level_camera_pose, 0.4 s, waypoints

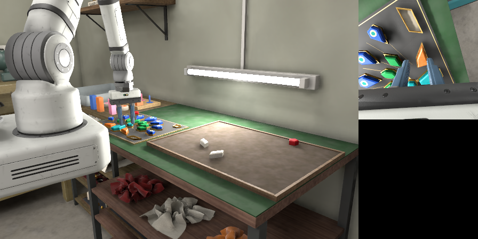R -208 303 1078, 0 100 0, -94 0 -34, 32. Base. Camera 355, -1 27 96, 100 3 0
R448576520500600500406500466032 B500500500

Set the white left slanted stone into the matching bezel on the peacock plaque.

R479572502500600500406500467032
